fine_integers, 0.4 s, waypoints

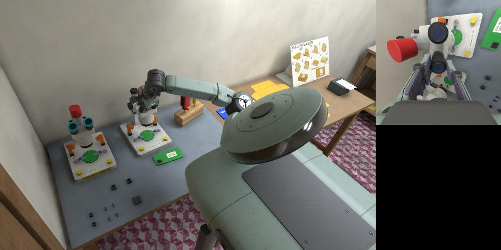R 737 80 289, 51 3 -86, -86 -4 -51, 32. Base. Camera -111 397 1036, 60 -40 -69, -51 -86 6
73715,8012,28914,-19577,18610,-5049,3205,0,0,0

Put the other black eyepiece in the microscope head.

74178,7982,28138,-19577,18608,-5053,20,-1,2,0
